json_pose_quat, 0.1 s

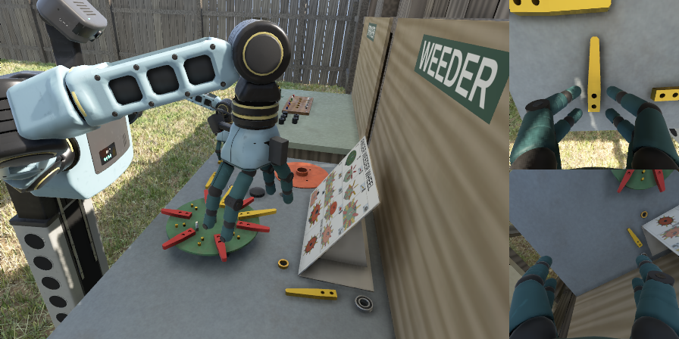R 524 -357 359, 0 0 -100, 64 77 0, 112, tips 19 -66 131, 19 66 131, -19 66 131, -19 -66 131. L 349 495 43, 0 0 -100, -21 -98 0, 34, tips 19 25 131, 19 -25 131, -19 -25 131, -19 25 131. Base. Camera 547 -733 619, -5 89 -46, 100 7 3
{"right": {"position": [0.524, -0.357, 0.359], "rotation": [0.001, -0.341, -0.940, 0.002], "gripper": 0.112, "thumb": [0.019, -0.066, 0.131], "index": [0.019, 0.066, 0.131], "middle": [-0.019, 0.066, 0.131], "ring": [-0.019, -0.066, 0.131]}, "left": {"position": [0.349, 0.495, 0.043], "rotation": [0.001, 0.994, -0.106, 0.001], "gripper": 0.034, "thumb": [0.019, 0.025, 0.131], "index": [0.019, -0.025, 0.131], "middle": [-0.019, -0.025, 0.131], "ring": [-0.019, 0.025, 0.131]}, "base": [0.000, 0.000, 0.000]}

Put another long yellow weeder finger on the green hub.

{"right": {"rotation": [0.002, -0.341, -0.940, 0.001]}, "left": {"position": [0.350, 0.494, 0.023], "gripper": 0.025, "thumb": [0.019, 0.021, 0.131], "index": [0.019, -0.020, 0.131], "middle": [-0.019, -0.021, 0.131], "ring": [-0.019, 0.020, 0.131]}}
